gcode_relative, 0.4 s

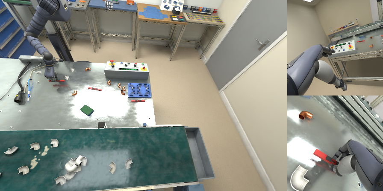R 51 -655 47, 0 0 -100, -2 -100 0, 5, tips 15 32 124, 16 59 125, 6 44 73, -10 41 65, -21 39 59. L 502 220 328, -11 -57 -81, -37 78 -50, 96, tips 15 12 123, 21 -106 124, 4 -106 125, -13 -107 122, -28 -104 102. Base. Camera 682 -1477 1011, 16 54 -83, 99 -10 13

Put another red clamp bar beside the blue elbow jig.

T1 G91 G1 X-1.2 Y-59.4 Z21.1 A0.0 B0.0 C0.0 S0.0
T1 M100 (thumb) 0.5 2.3 -0.2
T1 M100 (index) 0.7 -1.5 -0.3
T1 M100 (middle) 0.0 0.3 -2.6
T1 M100 (ring) 0.0 -0.1 -2.9
T1 M100 (little) 0.8 1.1 -2.3
